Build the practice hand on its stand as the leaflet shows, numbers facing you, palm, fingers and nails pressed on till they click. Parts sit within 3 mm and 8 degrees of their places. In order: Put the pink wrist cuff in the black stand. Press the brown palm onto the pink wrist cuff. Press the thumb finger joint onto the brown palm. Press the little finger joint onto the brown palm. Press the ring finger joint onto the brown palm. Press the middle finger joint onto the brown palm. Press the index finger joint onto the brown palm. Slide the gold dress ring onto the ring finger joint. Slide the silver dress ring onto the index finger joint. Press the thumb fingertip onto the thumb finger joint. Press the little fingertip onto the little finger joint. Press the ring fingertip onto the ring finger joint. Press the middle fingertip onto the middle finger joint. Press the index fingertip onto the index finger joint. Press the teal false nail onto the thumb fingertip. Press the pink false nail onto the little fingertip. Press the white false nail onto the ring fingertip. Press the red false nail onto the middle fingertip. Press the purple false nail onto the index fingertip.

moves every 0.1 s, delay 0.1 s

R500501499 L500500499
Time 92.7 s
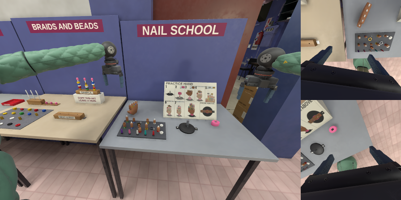C526 R640570383500600500594500465110e679534264 L441562420500600500594500465110e348527338

R498507502500502500500 L504506503
R494518508500505500460 L510516511500501500460
R490531515500514500460 L516527520500502500460
R487542521500524500460 L522536527500503500460
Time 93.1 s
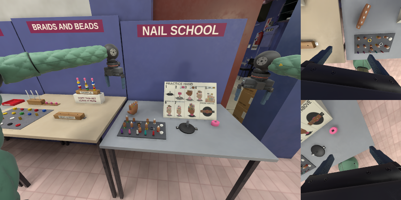C526 R637577387500600499589500455109e677537268 L445568426500600500593500463107e352528342

R486544522501530500460 L524540529501504500460e527498525
R485543521501532500473e489511524 L524540529501505500465e529499526
R486541520501533500500 L524540529501505500500e530503527
R486540520501533500500 L525542529501505500500e533506529
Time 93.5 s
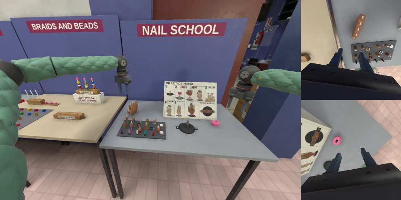C526 R631593395500600500565500424060e674541275 L454583437500600499591500458050e360527349

R487542521501533500500 L524541528501505500500e533506527
R486543521501533500500 L522538526501504500500
R486542520500531500500 L516529519501503499500
R487541518500528500500 L509518511
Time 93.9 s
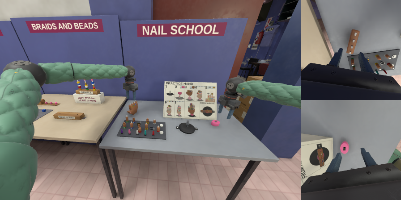C526 R625612404500600500520500402060e669546284 L463600448499600499588500452050e372530360

R490531514501519500500 L504508504
R494520508501509500500 L502502500
R498509503501503500500
hold
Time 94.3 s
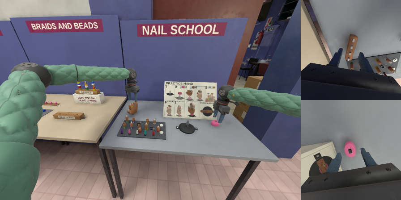C526 R622623410500600500497500400060e665552292 L465604451500600500588500452050e375532362

R500501499
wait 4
L501500498
R501500498
L501499498
L501499498
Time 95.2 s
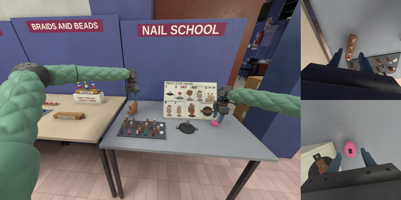C526 R622624410500600500497500400060e665553292 L465604450500600500588500452050e375532362

hold
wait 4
R500508500
R500516501500499500500
R500519500
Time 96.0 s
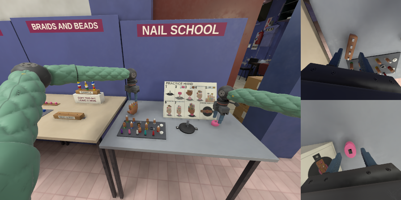C526 R622625410500600500497500400060e665553292 L465604450500600500588500452050e375532362

R500517499
R500513499
R500508499
R501503499e497499503
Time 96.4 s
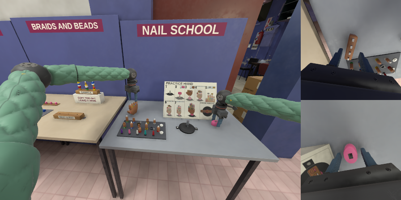C526 R621632410500600500498500400060e664557293 L465604450500600500588500452050e375532362

Re497498503
R500500499500499500460
R500501499500499500460
R500500499501500500460
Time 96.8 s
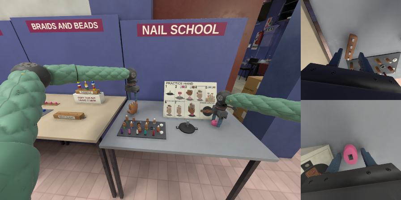C526 R621632410500600500498500400060e664556293 L465603450500600500588500452050e375532362

R501500499501500500460
R501500499500500501463
hold
hold
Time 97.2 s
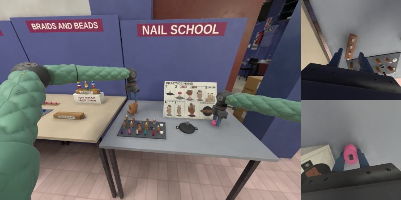C526 R622632410500600500498500400037e664556293 L465603450500600500588500452050e375532362

hold
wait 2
R496488498
R489477496
R474472493500501499500
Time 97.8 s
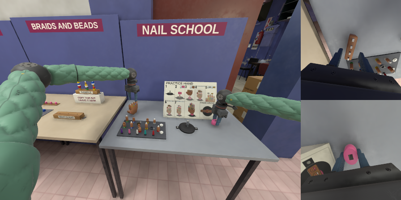C526 R620629410500600500498500400037e664555293 L465603450500600500588500452050e375532362

R459473489500503500500
R451475487500503500500
R451479487500503500500
R449481487500503500500
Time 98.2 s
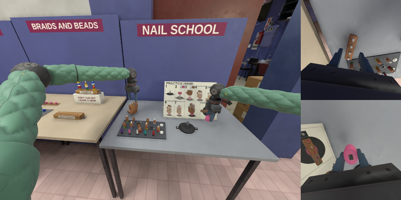C526 R603618406501600501495501400037e662549294 L465603450500600500588500452050e375532362

R448482486499503500500e484486515
R452485487499503501500
R457487489500503501500
R470495491
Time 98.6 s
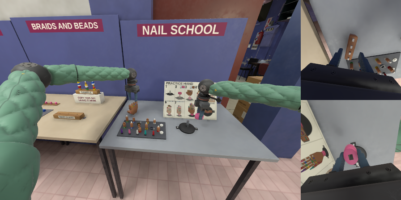C526 R581611401500600500490500400037e657543299 L465603450500600500588500452050e375532362

R484499495
R493501497
hold
hold
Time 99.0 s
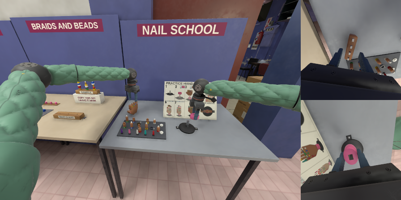C526 R575610399500600500489500401037e654542302 L465603450500600500588500452050e375532362

hold
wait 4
R492503500
R484506501
R480508502500500499500
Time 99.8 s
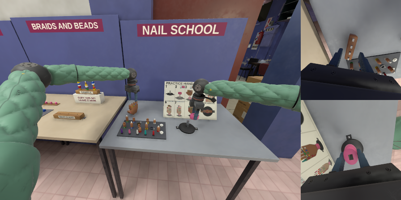C526 R572611400500600500489500401037e652543304 L465603450500600500588500452050e375532362

R482509501
R489510500
R497511499
R500510499
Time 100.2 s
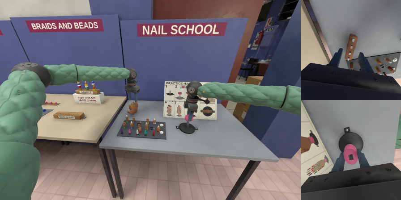C526 R566614400501600500489500401037e650544307 L465603450500600500588500452050e376532362

R500508499
R500505499
hold
hold
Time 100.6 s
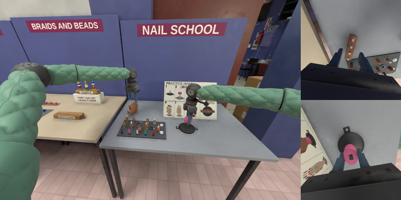C526 R566618401501600500489500401037e649546307 L465603450500600500588500452050e375532362

hold
R501508499
R501517499e498507503
R500523499
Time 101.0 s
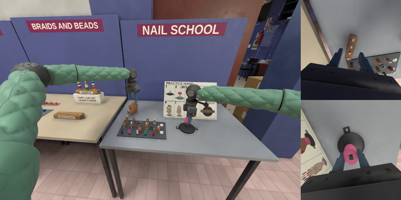C526 R566621401501600500489500401037e649547308 L465603450500600500588500452050e376532362

R500522499
R501517498
R501511498
R500506499
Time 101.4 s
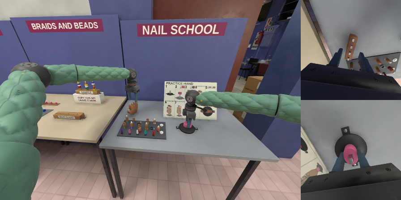C526 R566628400501600500489500401037e649550308 L465603450500600500588500452050e375532362

hold
hold
R501502499500500500516
hold
hold
